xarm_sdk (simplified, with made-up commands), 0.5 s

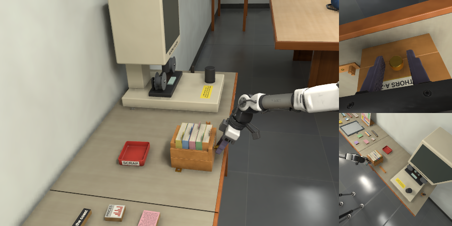R 781 136 64, 46 1 -89, -1 100 1, 38. Base. Camera 666 1172 821, 25 -83 -50, -97 -25 -6
arm.set_servo_cartesian([780.6, 135.7, 64.4, 179.3, 27.2, -179.6])
arm.set_gripper_position(291)
base.move(0.0, 0.0, 0.0)

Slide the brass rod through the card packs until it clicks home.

arm.set_servo_cartesian([746.6, 134.7, 85.3, 179.3, 27.1, -179.7])
base.move(0.2, 0.0, 0.0)
